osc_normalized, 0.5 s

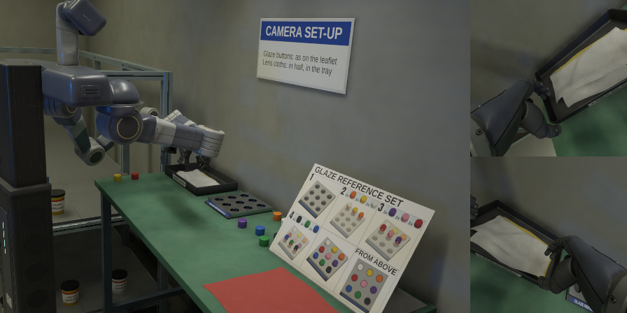R 572 64 107, 3 13 -99, 98 -20 1, 47, tips 15 16 124, 24 78 125, 6 78 126, -10 40 66, -21 39 59. L 618 296 68, -5 3 -100, -98 20 5, 66, tips 14 -6 124, 24 -87 125, 6 -88 125, -10 -40 66, -22 -39 60. Base. Camera -517 -1306 627, 67 70 -26, 73 -68 6

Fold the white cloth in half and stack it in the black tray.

[0.000, 0.000, 0.000, 0.000, 0.000, 0.000, 0.02, 0.000, 0.000, 0.000, 0.000, 0.000, 0.000, 0.000, 0.000, 0.000, 0.000, 0.000, 0.000, 0.000, 0.000, 0.000, 0.004, 0.007, -0.219, 0.042, 0.017, 0.002, -0.50, 0.000, 0.010, 0.000, 0.000, -0.016, 0.000, 0.000, -0.011, 0.000, 0.000, 0.000, 0.000, 0.000, 0.000, 0.000, 0.000, 0.000, 0.000]
